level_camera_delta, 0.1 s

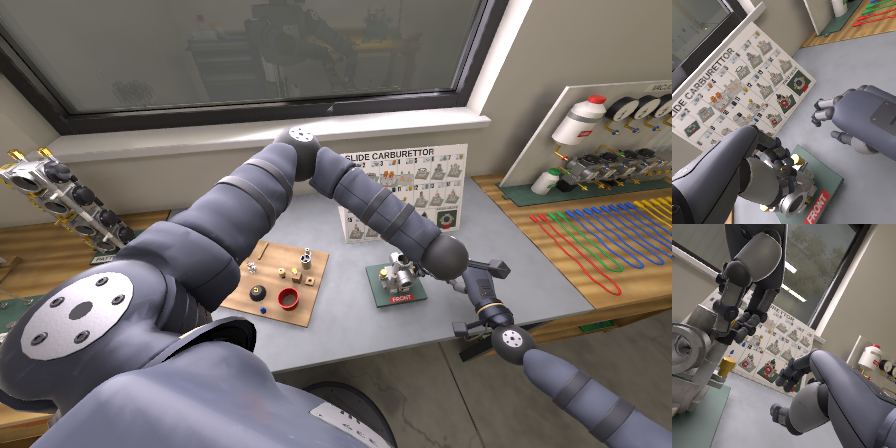R 317 560 331, -16 70 70, 5 -70 71, 23, tips 15 28 124, 24 66 125, 6 66 126, -10 40 66, -21 39 60. L 215 504 302, 0 100 0, -24 0 -97, 11, tips 15 -33 124, 24 -58 125, 6 -60 125, -10 -40 66, -21 -39 59. Base. Head 32 48. Camera 633, 0 74 67, 100 0 0

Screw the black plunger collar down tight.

R499500500t499500500i500501500m499500500r500500500l500500500 L499500500500545500489t502481493i498510497m499509496r500500497l501500497
